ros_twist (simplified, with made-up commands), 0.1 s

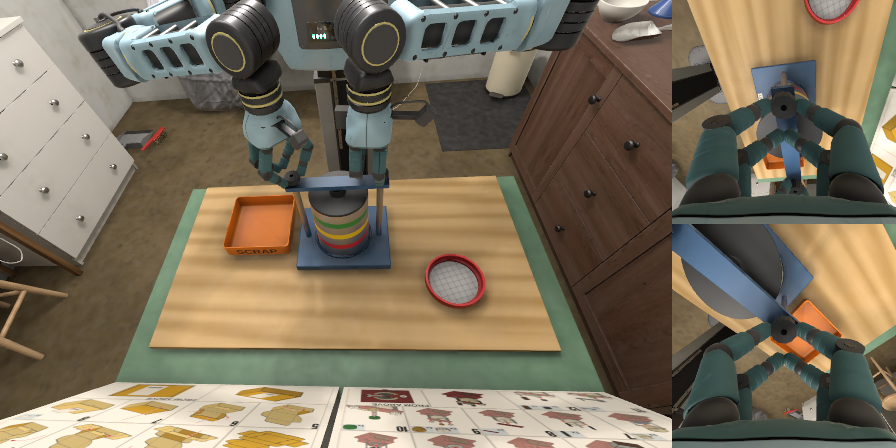R 455 -101 1022, 0 0 -100, 67 -74 0, 21, tips 19 -19 130, 19 18 131, -19 6 128, -19 -6 128. L 467 49 1022, 0 0 -100, 99 -13 0, 21, tips 19 18 131, 19 -19 131, -19 -6 127, -19 7 127. Base. Camera 853 37 1404, -58 -9 -81, -3 100 -9

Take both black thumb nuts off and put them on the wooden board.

right_twist: {linear: {x: 0.041, y: -0.014, z: 0.000}, angular: {x: 0.00, y: -0.04, z: 2.22}}
right_gripper: {position: 0.006}
right_thumb: {thumb_x: 0.000, thumb_y: 0.000, thumb_z: 0.000}
right_index: {index_x: 0.000, index_y: 0.000, index_z: 0.000}
right_middle: {middle_x: 0.000, middle_y: 0.000, middle_z: 0.000}
right_ring: {ring_x: 0.000, ring_y: 0.000, ring_z: 0.000}
left_twist: {linear: {x: 0.035, y: 0.015, z: 0.001}, angular: {x: 0.01, y: 0.00, z: 2.24}}
left_gripper: {position: 0.006}
left_thumb: {thumb_x: 0.000, thumb_y: 0.000, thumb_z: 0.000}
left_index: {index_x: 0.000, index_y: 0.000, index_z: 0.000}
left_middle: {middle_x: 0.000, middle_y: 0.000, middle_z: 0.000}
left_ring: {ring_x: 0.000, ring_y: 0.000, ring_z: 0.000}
cmd_vel: {linear: {x: 0.000, y: 0.000}, angular: {z: 0.00}}
